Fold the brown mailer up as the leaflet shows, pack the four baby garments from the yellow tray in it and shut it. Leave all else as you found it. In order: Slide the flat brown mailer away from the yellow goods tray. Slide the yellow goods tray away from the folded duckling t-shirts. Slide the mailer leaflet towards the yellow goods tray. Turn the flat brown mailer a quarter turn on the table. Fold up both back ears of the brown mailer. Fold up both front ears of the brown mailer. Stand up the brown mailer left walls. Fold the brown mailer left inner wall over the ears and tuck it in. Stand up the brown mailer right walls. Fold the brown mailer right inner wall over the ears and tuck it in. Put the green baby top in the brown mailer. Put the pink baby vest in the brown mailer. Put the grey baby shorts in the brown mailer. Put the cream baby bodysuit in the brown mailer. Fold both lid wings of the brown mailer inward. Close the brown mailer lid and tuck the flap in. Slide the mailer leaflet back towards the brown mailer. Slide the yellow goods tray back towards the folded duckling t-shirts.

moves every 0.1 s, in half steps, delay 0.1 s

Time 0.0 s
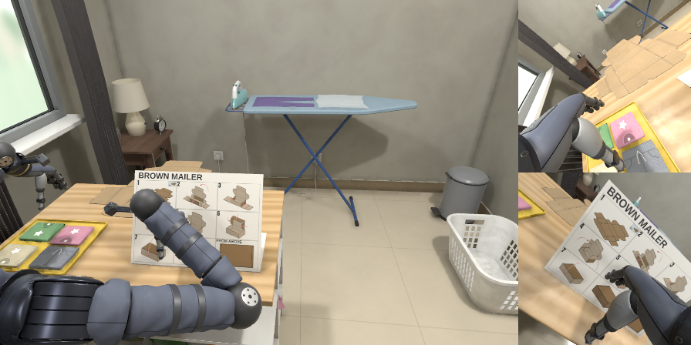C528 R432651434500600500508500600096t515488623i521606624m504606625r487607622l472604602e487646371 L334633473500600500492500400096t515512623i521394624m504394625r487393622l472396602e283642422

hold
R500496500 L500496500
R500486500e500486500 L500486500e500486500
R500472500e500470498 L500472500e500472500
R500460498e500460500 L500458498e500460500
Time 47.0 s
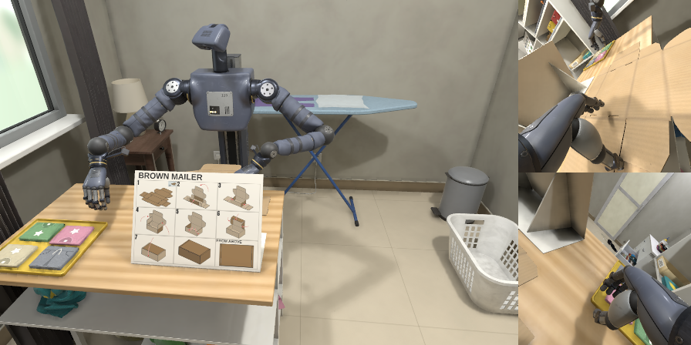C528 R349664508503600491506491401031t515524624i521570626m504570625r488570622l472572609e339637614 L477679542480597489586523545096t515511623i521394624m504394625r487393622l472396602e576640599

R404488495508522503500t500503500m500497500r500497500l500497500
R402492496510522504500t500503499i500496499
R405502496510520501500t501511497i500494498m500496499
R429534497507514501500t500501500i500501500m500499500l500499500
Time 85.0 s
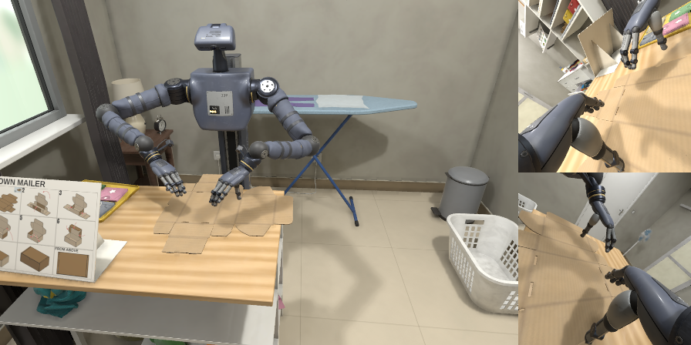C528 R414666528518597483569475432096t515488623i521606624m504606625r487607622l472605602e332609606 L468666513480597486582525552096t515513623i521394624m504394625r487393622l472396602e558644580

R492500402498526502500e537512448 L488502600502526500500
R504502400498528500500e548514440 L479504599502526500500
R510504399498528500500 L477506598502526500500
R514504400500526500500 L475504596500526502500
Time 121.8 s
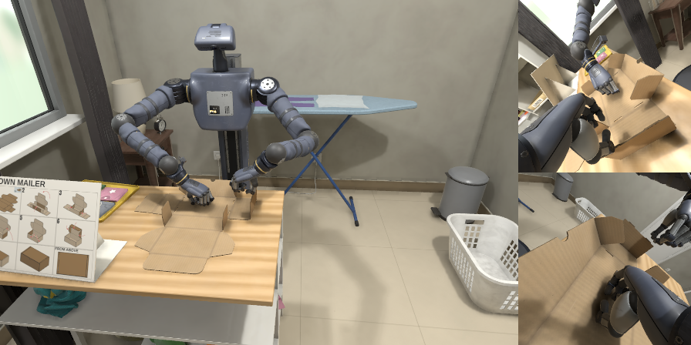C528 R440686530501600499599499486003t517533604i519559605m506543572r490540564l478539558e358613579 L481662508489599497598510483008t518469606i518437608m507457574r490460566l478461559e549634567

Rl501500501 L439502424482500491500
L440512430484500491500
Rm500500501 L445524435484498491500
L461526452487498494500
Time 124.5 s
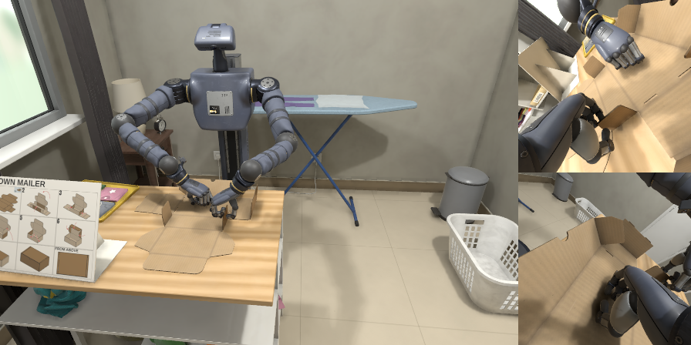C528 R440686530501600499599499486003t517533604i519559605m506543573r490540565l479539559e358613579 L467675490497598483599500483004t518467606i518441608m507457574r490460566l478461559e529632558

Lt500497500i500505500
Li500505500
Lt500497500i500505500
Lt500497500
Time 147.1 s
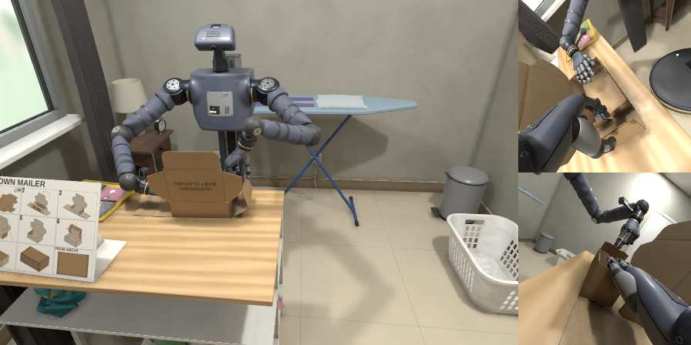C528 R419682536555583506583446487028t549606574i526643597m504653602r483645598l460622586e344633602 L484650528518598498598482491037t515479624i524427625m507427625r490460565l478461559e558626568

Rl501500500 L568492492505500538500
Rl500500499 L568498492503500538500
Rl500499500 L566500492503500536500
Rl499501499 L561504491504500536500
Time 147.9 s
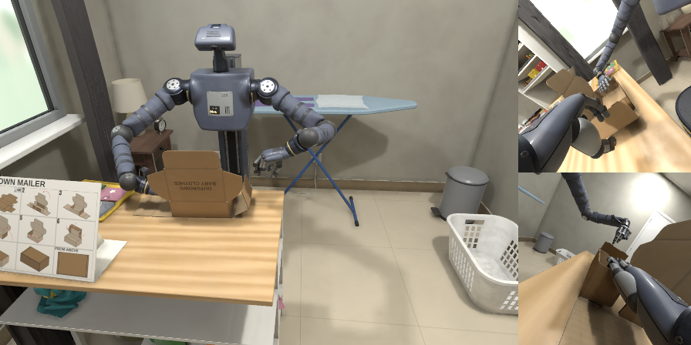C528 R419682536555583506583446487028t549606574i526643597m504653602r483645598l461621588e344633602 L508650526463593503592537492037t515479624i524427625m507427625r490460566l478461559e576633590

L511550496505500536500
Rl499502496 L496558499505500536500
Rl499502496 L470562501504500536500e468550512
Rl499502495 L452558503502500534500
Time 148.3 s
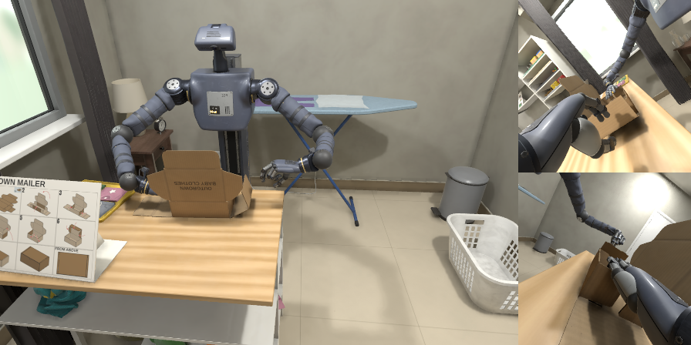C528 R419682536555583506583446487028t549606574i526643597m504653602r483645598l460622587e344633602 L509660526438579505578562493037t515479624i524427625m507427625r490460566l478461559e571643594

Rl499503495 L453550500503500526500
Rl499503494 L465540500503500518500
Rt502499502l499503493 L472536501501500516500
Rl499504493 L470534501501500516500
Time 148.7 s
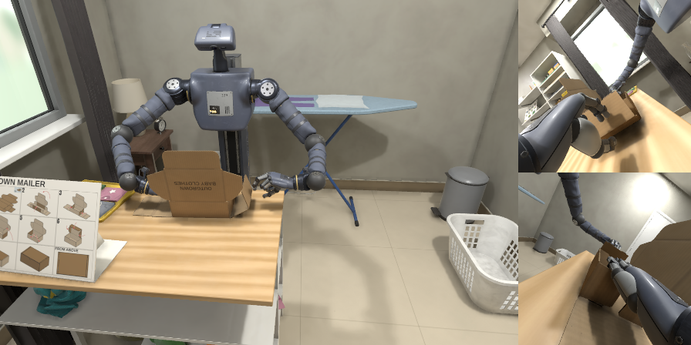C528 R419682536555583506583446487028t549606574i526643597m504653602r483645598l460623585e344633602 L500669526426567507566575495037t515479624i524427625m507427625r490460566l478461559e564650594

Rt502498502l499503493 L456524502503500514500
Rt499499502l500499499 L445508502502500510500
Rt500498502l500499501 L452490503501500506500
Rt504497502l500499502 L462478503
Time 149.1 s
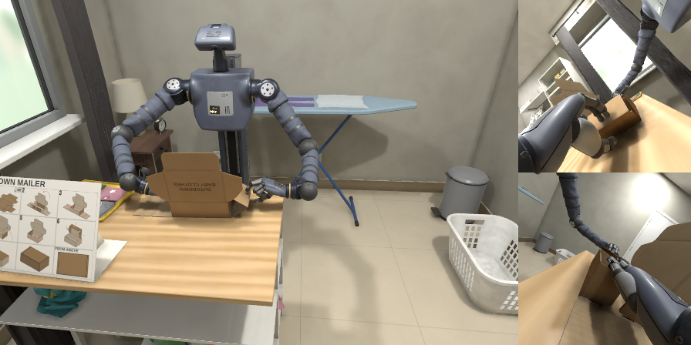C528 R419682536555583506583446487027t548607574i526643597m504653602r483645598l459626578e344633602 L490672527418557507557582495036t515479624i524427625m507428625r490460566l478461559e557656595

Rt504497503l500499502 L468474502e504496499
L474470501499500496500
Rl500498503 L470472501498500488500
L464478501498500478500t499499500
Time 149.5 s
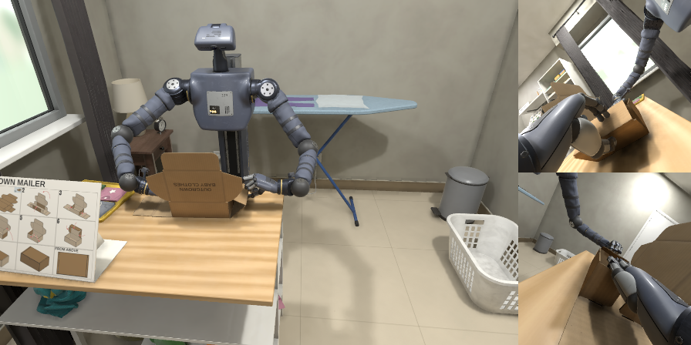C528 R419682536555583506583446486027t549606574i526643597m504653602r483645598l459626579e344633602 L484667528419558507558581495038t515480624i524427625m507427625r490460566l478461559e557655594

Rt503497503l500499503 L465484500498500476500
Rl500499503 L472492501498500478500
Rl500498503 L474496501498500480500t500498500
Rl500498503 L472498501498500480500
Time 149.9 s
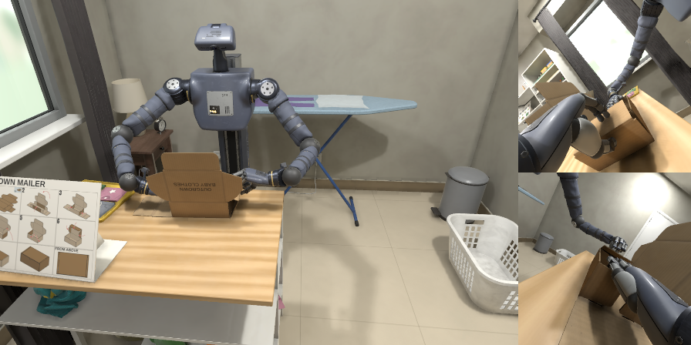C528 R419682536555583506583446487028t550606574i526643597m504653602r483645598l459625582e344633602 L478664528430571506571571494038t515480624i524427625m507427625r490460566l478461559e559652591

L465504500497500474500t500497500
Rt502498503 L464510501499500470500
Rl501498502 L474514501499500470500
L484516501497500472500
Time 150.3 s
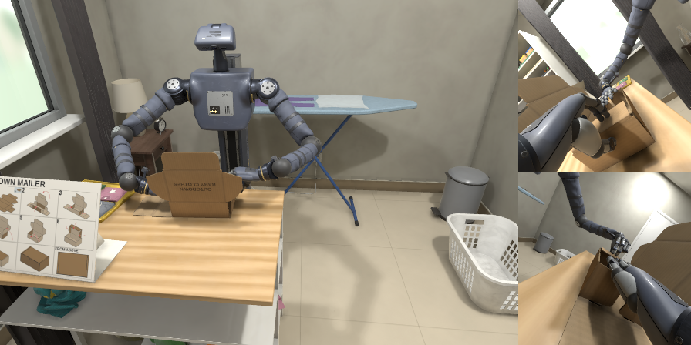C528 R419682536555583506583446487028t550605574i526643597m504653602r483645598l460624584e344633602 L471665529445583505583556493037t515479624i524427625m507427626r490460566l478461559e559648586

Rt503497502 L490516500497500474500
Rt504497502l500499502 L491516498497500474500
Rt504497502l500500501 L493516497497500472500
L492516499497500472500e496478476
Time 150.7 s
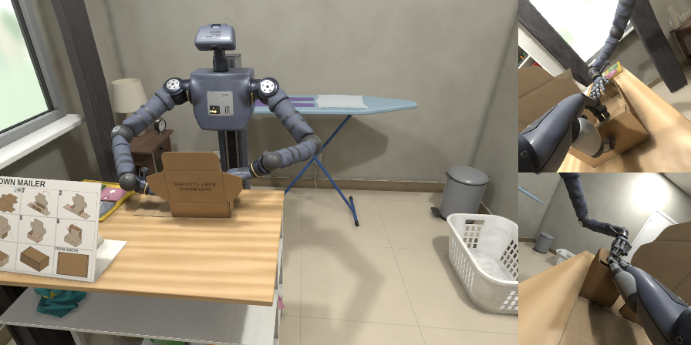C528 R419682536555583506583446487028t551605574i526643597m504653602r483645598l461622586e344633602 L470669529466594503593535492036t515478624i524427625m507427625r490460566l478461559e558643580

Rl499500500 L492516499499500474500e493478475
L494514499500500476500m499501500
Rt501498502 L496510499499500484500
Li500500501
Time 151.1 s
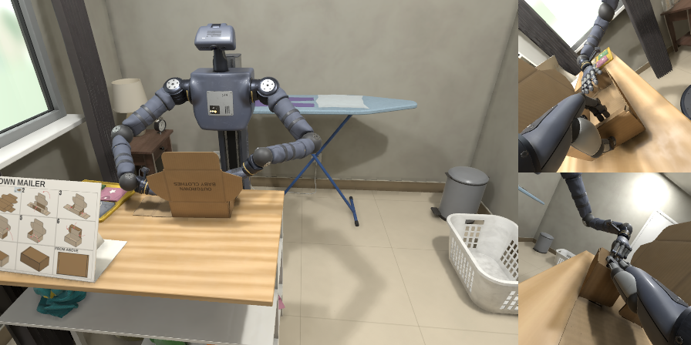C528 R419682536555583506583446487029t551605574i526643597m504653602r483645598l460623585e344633602 L469672529484599501598516491036t515479625i524427625m506427625r490460565l478461559e557640576

Rt501499502l500500499 Lt501499500r500500501
Lm500501499
Rt500499503l500499500 Lt501500500i500501500r500500501
Rt500498503l500499501 Lm501501500
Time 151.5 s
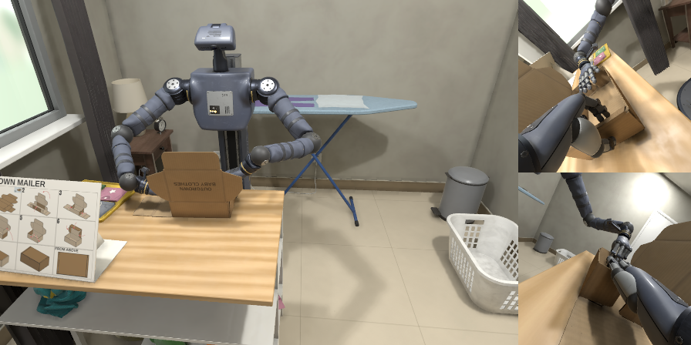C528 R419682536555583506583446487028t550606574i526643597m504653602r483645598l460623584e344633602 L469672529485599501598515491037t515479625i524427626m506428625r490460565l478461559e557640576

Rt501498503l500500501 Lr501499502
Rt501498503 Li500501499
Rt501498502l500499501 L502504498501500504500t500491498i499506498m500503499r500499500
Rt501498502l500499501 L504504497501500508500i499506499r499500498l500500499
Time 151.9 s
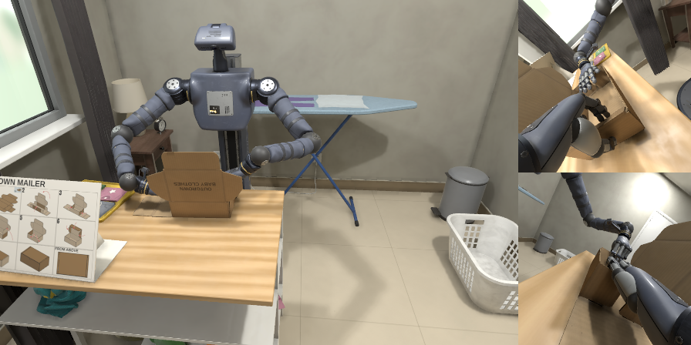C528 R419682536555583506583446487027t549606574i526643597m504653602r483645598l460624584e344633602 L469672529485599501598515491037t515479625i524427626m507428625r491459567l478461559e557640576

Rl500499501 L506504497502500512500r499500497l500500498
L509506496503498516500t501492499m500503500
L511506496503498516500t501490498i500505499m500503499r500500498l501500498
L514508497503500516500t501488498
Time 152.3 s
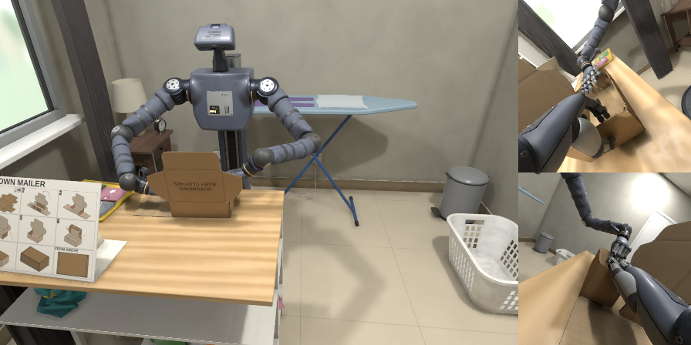C528 R418682536555583506583446487027t547606574i526643597m504653602r483645598l460623585e344633602 L469672529476597502597524491034t515478624i523429625m506429625r489457566l478461558e558642578

L515510495503498516500t501487498m500503499l501499498
L517510495503498516500t501486497i500506499m500503499r500501498
L519512494503496518500t501485497m500504499
L517514495503496518500t501484497i499508499m499505499r500502498l500500499
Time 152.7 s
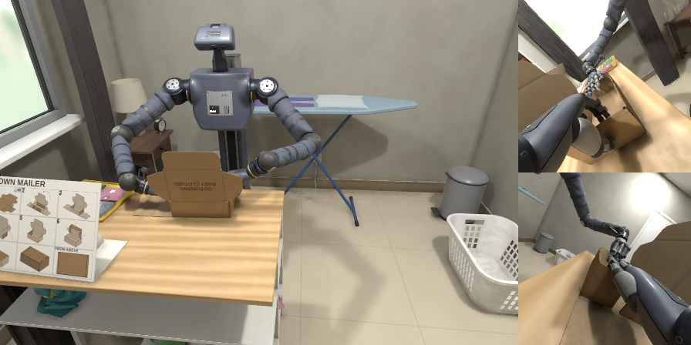C528 R418682536555583506583446487027t547606574i526643597m504653602r483645598l460623585e344633602 L470671529468595502594532490033t515477624i524430625m507430624r489455565l479460556e559643581

L516514497505498517500t501486497i499509498m499506499
Rt502499502 L511514496505498517500i499511497m499508498r500501499
L509512496504498513500t501491497i499511497m500509497
L508512497503500508500t501490497i498512497m500509497l500499499
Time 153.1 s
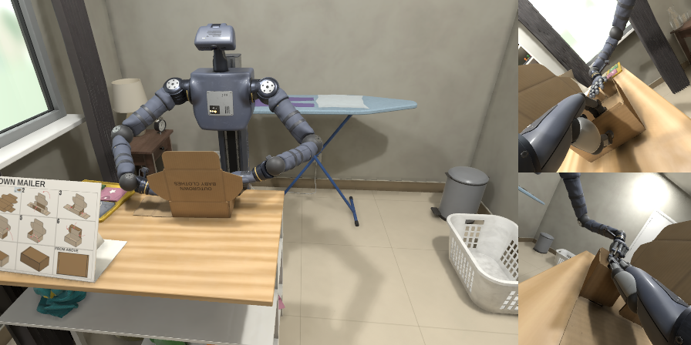C528 R419682536555583506583446487027t548606574i526643597m504653602r483645598l460623585e344633602 L472672529455589503589545492020t515467623i524433625m506433624r489456563l479460555e560647585

Rt502498502l499500500 Lt501490497m500509497r500501499
Rt503497502 Lt501488497i498512497m500510497
L506514497t501487496i499513496r500501498
Rt506496503 L506526497t501486496m500510496l500500499
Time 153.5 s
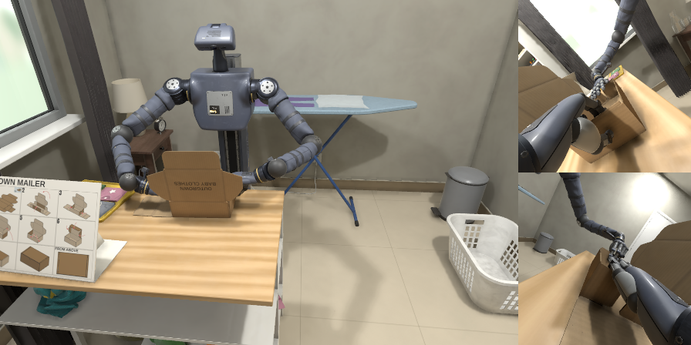C528 R419682536555583506583446487027t548606574i526643597m504653602r483645598l460623585e344633602 L472672529453588503588547492017t515466623i523434625m506434625r489456563l478459554e560647586

L506538497i498513496m499511496
Rt504497503 L506548497504498497500t502483493m499509496
L504554497504498491500t502482493r501501499
Rt502498503l501500500 L502554498507500482500m500508496l501500499
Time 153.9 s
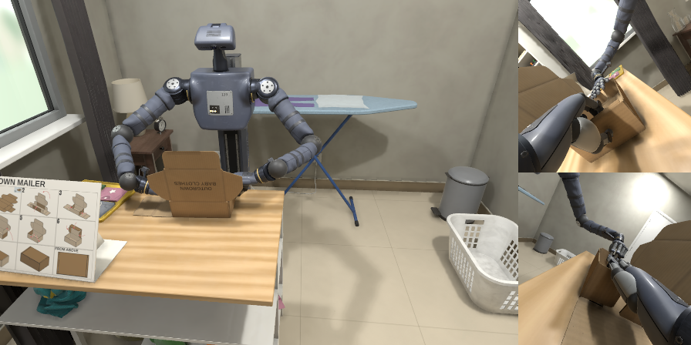C528 R419682537555583506583446486028t550605574i526643597m504653602r483645598l459623585e344633602 L472672529453588501588547491012t516464622i523437625m506437624r489454562l478459553e560647586

Rt502498503 L498552498508500478500t502483494i499511497r500502499
Rt501498503 L498550498508498474500t502481493i499512497m500509497r500502499l500499499
L496546499509498474500t502481493i499509497
L494546499510498476500t502481492i498510496m500508497
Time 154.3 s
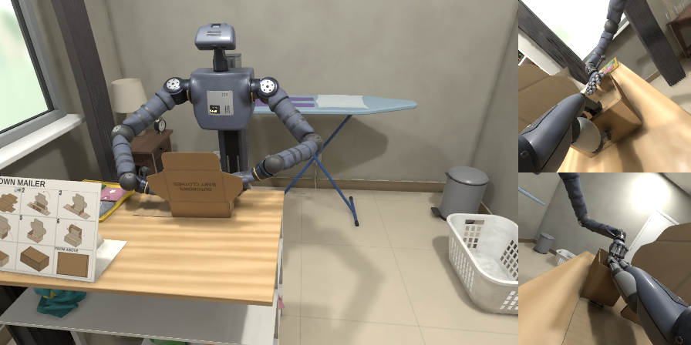C528 R419682537555583507583446486028t549606574i526643597m504653602r483645598l460623585e344633602 L473673529467594498594533490004t516460621i523441624m506440623r489452562l478459552e560644582

L494546499510498478500t502480491i498511495l500500499
L494546499510500478500m499508496r500501499
L494546499508500478500r500501499
L494548499509500480500
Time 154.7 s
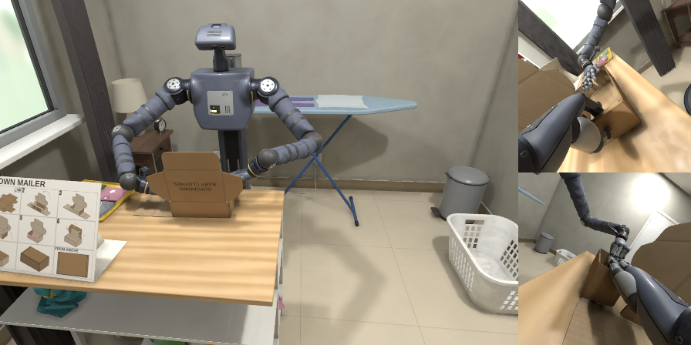C528 R419682537555583507583446486028t548606574i526643597m504653602r483645598l460623585e344633602 L472673529480598497598519491004t516461621i523442624m506441623r489454559l478459551e559641579

L496548499509500482500i499510496r500501499
L496548501510500486500
Rt502498502 L496544501510500490500r500501499
Rl499500500 L498528500
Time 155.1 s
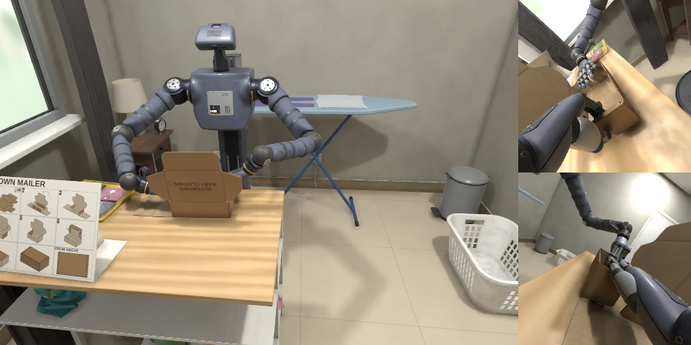C528 R419682537555583507583446486028t548606574i526643597m504653602r483645598l460623585e344633602 L472673528489599497599511491004t517461621i523443623m506442622r489455557l478459551e557640576

L498518500r500501499e499496496
L498516500
hold
hold
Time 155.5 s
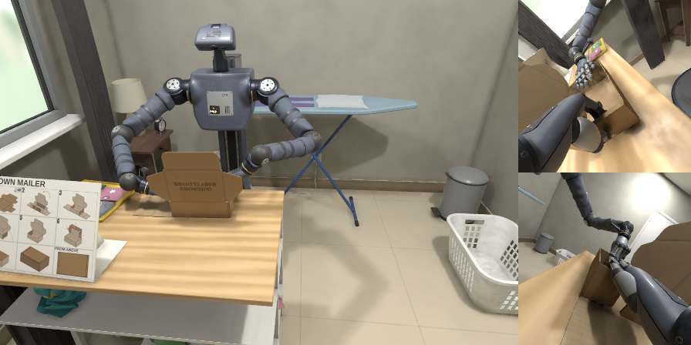C528 R419682537555583506583446487027t547606574i526643597m504653602r483645598l460623585e344633602 L472673529491600499599509491004t516462622i523443623m506442622r489455557l478459551e558638575

L498514500t501485494i499506498m500504498
L498512500t500496499i500501500m500501500
Lt500501500i500499500m500499500r500500501
L498510500t500502500i500498500m500498500r500500501
Lt500503500i500496500m500496500r500500501
L498504500t500503500r500500501
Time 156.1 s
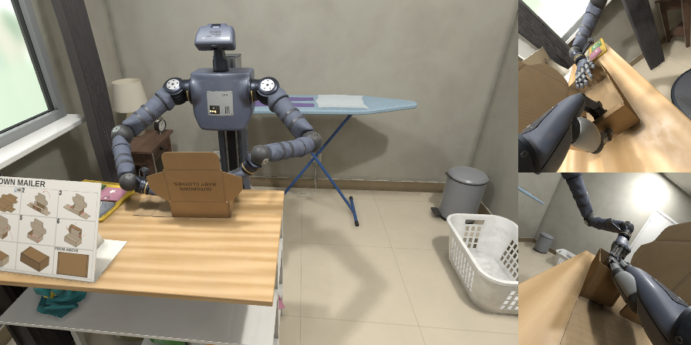C528 R419682536555583506583446487027t547606574i526643597m504653602r483645598l460623585e344633602 L472673529491600500599509491009t516464622i523441624m506440622r489455557l478459551e557638575

Rl500499500 L498480498i500498500m500498500r499500500
L498452498502500498500m500501500r500500499
L497434496t500504501i500498501m500498501r500500502l501502502
Rl500499501 L498438498500500498500t500505502i500497501m500497502r501503505l501503503
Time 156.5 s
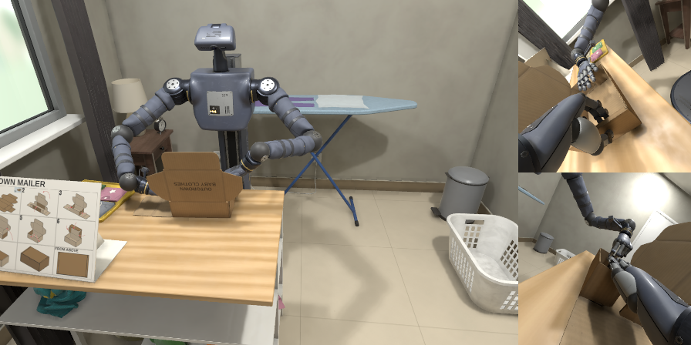C528 R419682536555583506583446487027t547606574i526643597m504653602r483645598l460622585e344633602 L472668529492600501599508491014t516467622i523438624m506438622r489455557l478459551e557636574

Rl500500501 L498462498i500497501m500496502r501503504l501501505
Lt499503501i500497501m500497502r501503504l500500503
Rl500499501 Lt499502501r500502503l500500502
Rl499500500 Li500498500m501498500r500502503l500500502
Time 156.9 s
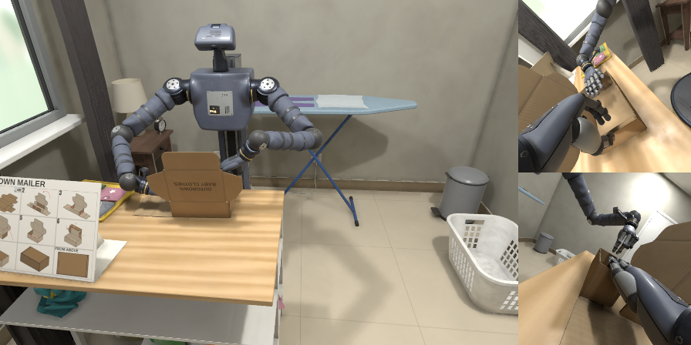C528 R419682536555583506583446487027t547606574i526643597m504653602r483645598l460622585e344633602 L472659529493600500599507491022t516472624i523435625m506434624r490459562l479461555e557633571

L492502499t500501500m501499500r500500502
R507520503l499500500 L458504502501500496500t500501500i500499500r500500502l501500502
R513518504l499500500 L421508504500500490500
R515514503 L415532503498500490500r500500501l500500502
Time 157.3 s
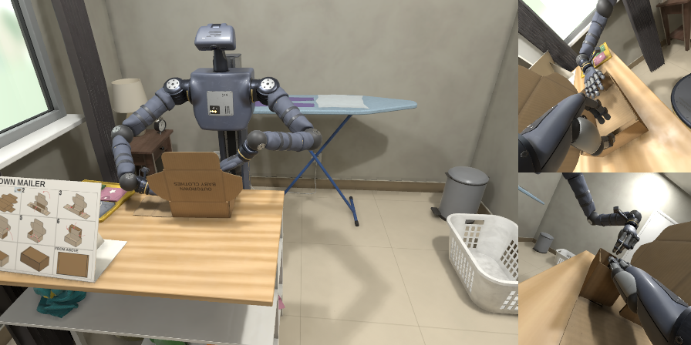C528 R419682536555583506583446487027t548606574i526643597m504653602r483645598l460623585e344633602 L468659529494600501599506491026t515473624i523433625m507433625r490460565l478461557e554633570

R509504502l500501500 L433558502499500492500
R494472501499500504500 L466582502l500500501
R474442501496500511500 L490590502
R451432499495498517500t504500500e463442509 L501574504m500498501
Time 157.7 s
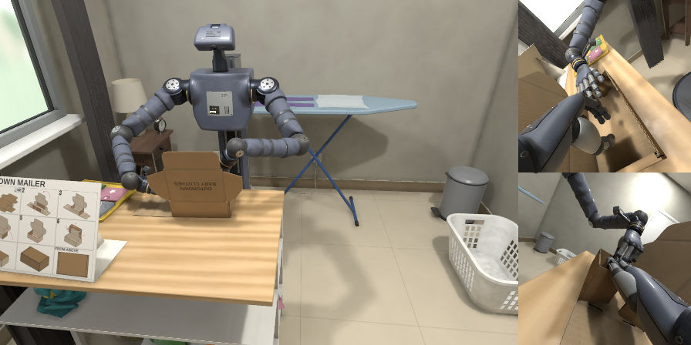C528 R420680536554584507584447486027t550604576i526643597m504649606r483645598l460623585e343632602 L454670530500600500600500491026t515474624i524432625m507434625r490460566l478461559e543638566

R427446499494498523500t505500499l500501499e462438513 L500550502
R416456495494500525500e468446514 L500534498
R414462495494500525500t502500499e473452517 L500526500
R413464493494498525500t502500499e478454512 L502526502
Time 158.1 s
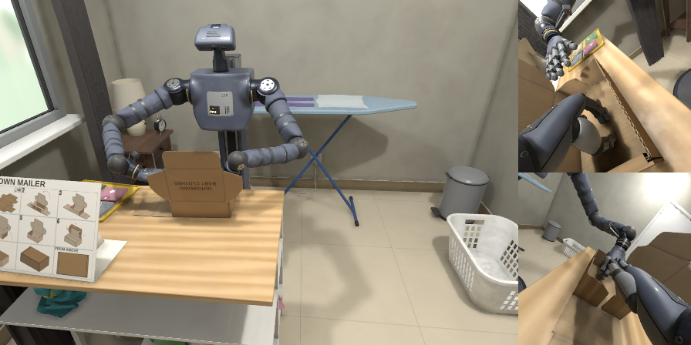C528 R403667536537593502592463489030t555604575i526643597m504653602r483645598l460624584e334617606 L454681530500600500600500491027t516475624i523432625m507433625r490460566l479461559e542642569

R413464491497498527500t500500499l500500499
R415464491497500527500 Lt499498500
R421468492496500525500
R450482495497498515500l500501499 Lm499499500
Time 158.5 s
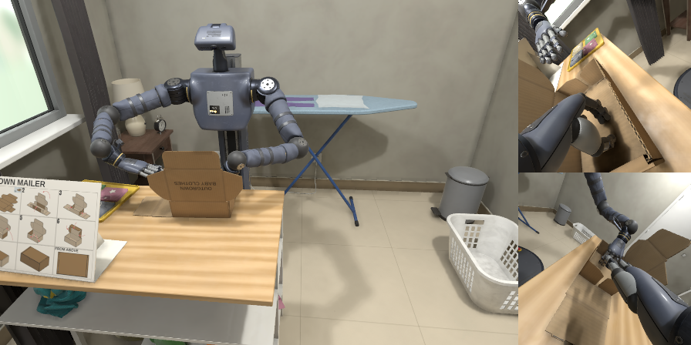C528 R383659535518598499598482491029t555604574i526643597m504653602r483645598l460622586e330609609 L454681530500600499600500491028t516475624i523433625m507433625r490460566l479461559e542642569

R483496495
R499502496500500502500 Lt499497500
R501502496l500501498 Lm500499500
Lt499498500
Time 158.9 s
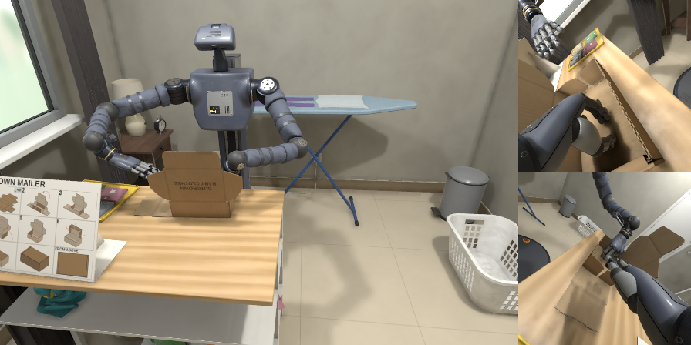C528 R379657535514599498599486491030t555604574i526643597m504653602r483645598l460624585e330608610 L454681530500600499600500491028t516475624i523433625m506432625r490460566l479461559e542642569

Lt500494499i500502500m500502499r500500499
Rl500501499 Lt500490498i500504499m500505499r500500497l501500497
Lt500488497i500505499m500506498
R501504496 Lr500500497
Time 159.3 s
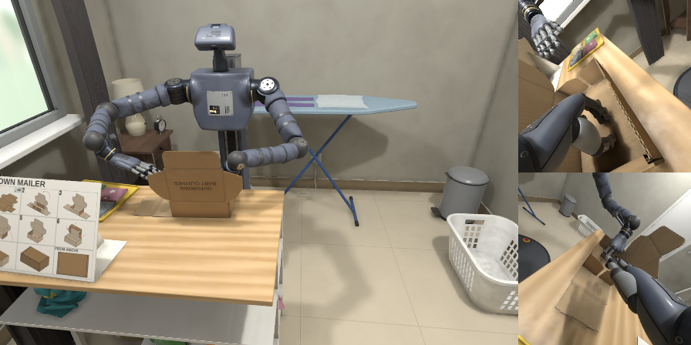C528 R379657535514599498599486491030t555604574i526643597m504653602r483645598l460622586e330608610 L454681530500600499600500491027t516475624i524433625m506434624r490460565l479461559e542642569

Rl499501498 Lt500490498m500501500r500500497l501500497
Lt500494499
R499502496 Lt500498500i500499501m500498501r500500497
Rl500501499 Lt500501501i500498501m500498501l500499498
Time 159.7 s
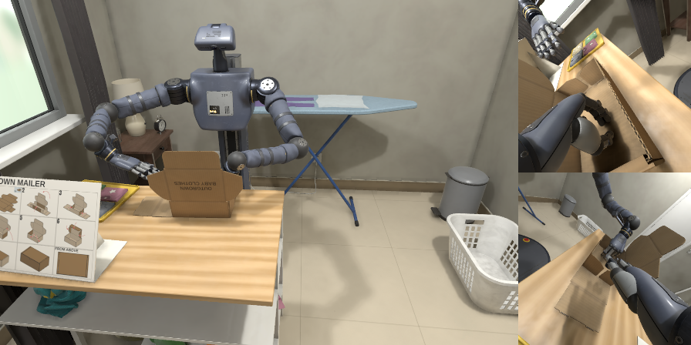C528 R379657534514599498599486491030t555604574i526643597m504653602r483645598l460622586e330608609 L454682530499600500600501491015t515467622i523438624m506437624r490460561l479461555e542642569

Rt504498501i500499501m500499501l500501499 Li500497501r500499498l500499499
Rt519482512i497491510m499482514r500491508 Lr499498499
Rt521453530i492477520m499429522r502456523l502480514
Rt500425544i490468522m501399490r505411506l511438515 Lr500499501
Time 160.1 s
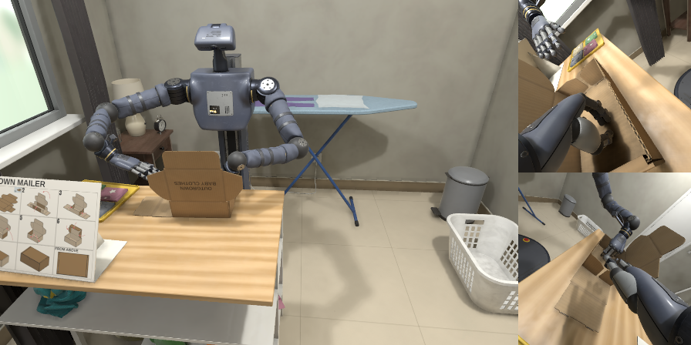C528 R379657534514599498599486491030t562600576i526641600m504649606r483643600l460623586e330608609 L454682530499600500600501491015t515467622i523438624m506437624r490459559l479460553e542642569

Rt457411539i492477514m503417460r507409462l518421484
Rt442428521i496484508m502462456r506444450l514443461
Rt458462505l511479464
Rt483481497i500495502m500498493l504499484
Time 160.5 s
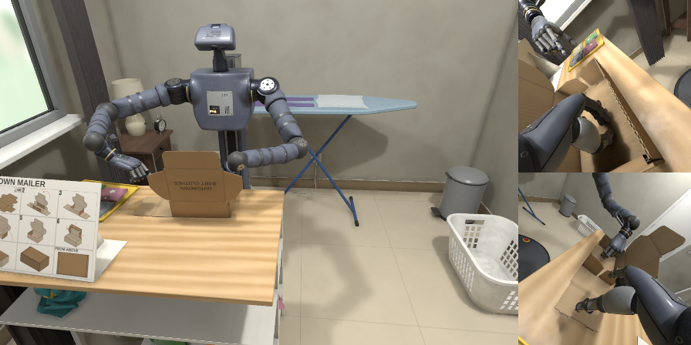C528 R379657534514599498599486491063t529499626i515609622m506544581r490540574l477540571e330608609 L454682530499600500600501491015t515467622i523438624m506437624r490458560l479460553e542642569

Rt491492498m500500495r500500495l502500494
R500506498t494507500i500493501m500500496r500501496l501500496 Lt500504501m501498500l500500501
R497514496t495515500i500488501 Lm501497501r499500501l500500502
R495518497t498515497i500489500 Lt500505502i500496501r499501502l500500502
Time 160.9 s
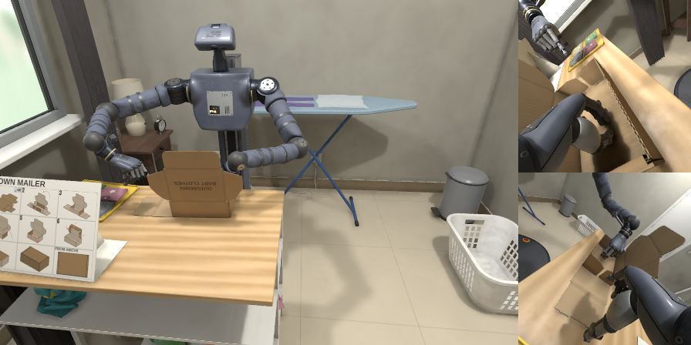C528 R379657534514599498599486491067t517491624i515602625m506544575r490540568l479539561e330608609 L454682530499600500600501491015t515467622i523437624m506436624r490458560l479460554e542642569

R495520497t499511492i500493498r500500499 Lr500501502l500500502
R496520499t501512484i500492489 Lt500506502r500501502l500500502
R495520497t501509486i501488482 Lr500500502
R493520497t501511490i501490484 Lr500500502l501501502
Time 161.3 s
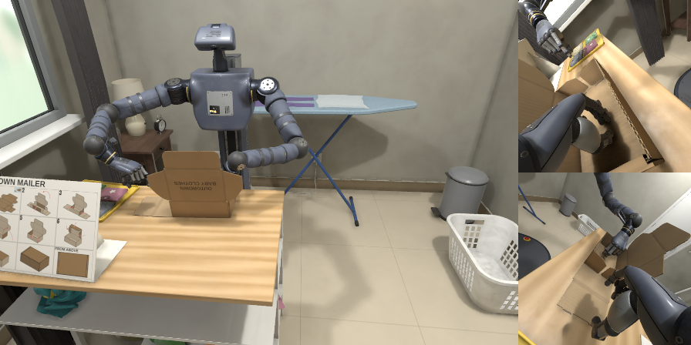C528 R378661534514599498599486491040t515511616i515587623m506544574r490540566l479539560e330610609 L454682530499600499600501491015t515466622i523437624m506435624r490459562l478460556e542642569

R495520497t501511496i501491492 Lm500497501
R495520497t501510499i501490499
R495520497t501510499i501488500 Lr500500501
R496520499t501506500i501493500
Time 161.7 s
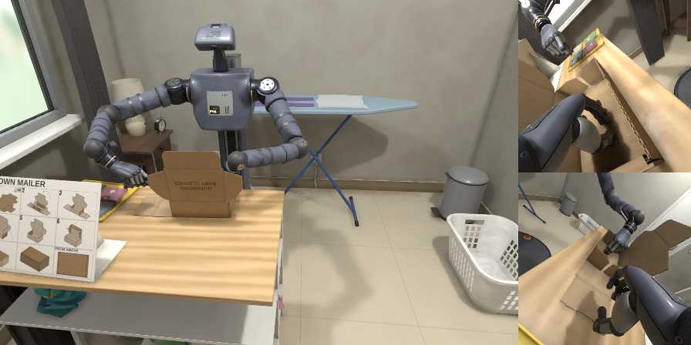C528 R377666534514599498599486491017t517525607i517570608m506544574r490540566l479539560e331612609 L454682530499600499600501491015t515466622i523437624m506435624r490459564l479461558e542642569

R496520499i501495500e501502496
R495520497t500500501i500499500e502502498
R495520497t499497499i500495498m500500499r500500499l500500499e502502498
R495520497t500499500i500498500m501500500r499500500l501500500
